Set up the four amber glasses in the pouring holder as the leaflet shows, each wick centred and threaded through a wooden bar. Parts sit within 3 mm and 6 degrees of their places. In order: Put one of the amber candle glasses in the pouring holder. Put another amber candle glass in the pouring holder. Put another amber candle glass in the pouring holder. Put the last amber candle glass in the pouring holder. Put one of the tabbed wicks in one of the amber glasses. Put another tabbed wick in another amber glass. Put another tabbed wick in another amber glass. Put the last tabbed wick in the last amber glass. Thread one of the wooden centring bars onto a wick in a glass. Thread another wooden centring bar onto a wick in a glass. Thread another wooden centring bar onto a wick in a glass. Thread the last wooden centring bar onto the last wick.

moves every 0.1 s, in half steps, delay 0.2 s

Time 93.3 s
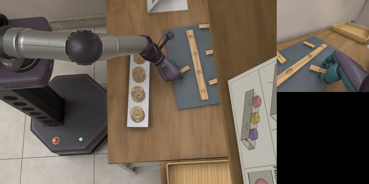C571 R521797374542588522547500412006t515531625i516559626m507544566r490541558l479540553e446683348

R417426430500522500500i500495498m500500502r500501501l500500501
R405430418500528500500r500500502l501499502
R399434412500532500500t501507498i501494498m500500503
R396438409500536500500t501508498i501493498
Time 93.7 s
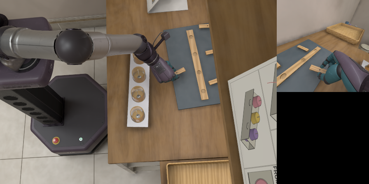C571 R514788367543588519541500409007t515530624i516559626m507544564r490542557l478541552e439674344

R395442408500538500500i501492498m499500500e427430479
R392444407500538500500t501509498i502491497m500500498r500501499l500501499e423434481
R392448407500538500500t501510498i502490497r500501498
R392452407500536500500m500500498l500501498
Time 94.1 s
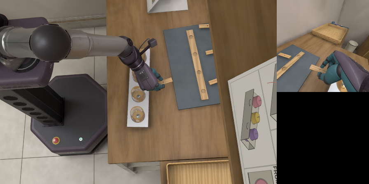C571 R499778353546588512524500403006t516530624i516559626m507544567r490541559l479540554e428662341

R395456408500534500500t501509498m500501498r500501498
R399462408499530503500
R412474419499522503500
R432490436t501507498i501493498
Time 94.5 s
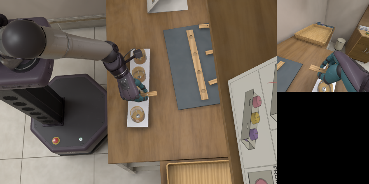C571 R482770338548588503505500400006t515531624i516559626m507545564r490542557l478542552e415652339

R455502456500508500500t501505499i500495499m500499502r500499501l500499501
R476504474500504500500m500499503r500499502l500499502
R487502488m500499503r500499503
Ri501494498m500499502l501500502
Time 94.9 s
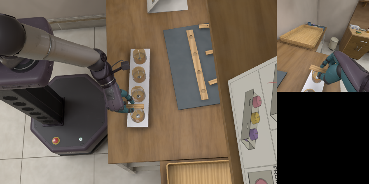C571 R471768327547588498495500400007t516531624i516559626m507545564r490543557l478541552e407647339

hold
hold
hold
R507506501
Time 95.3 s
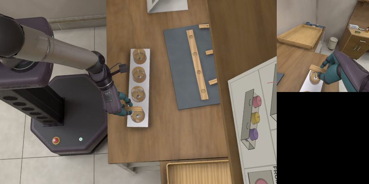C571 R469768326547588497494500400006t516530625i516559626m507544567r490542560l479541554e406647338

R513514500
R520522499e525526478
R518526500
R513530500
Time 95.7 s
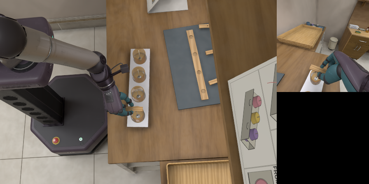C571 R471769326547588497494500400006t516530625i516559626m507544567r490542560l479541554e407647338

R507532501
R502532499
R500534500
R497534499
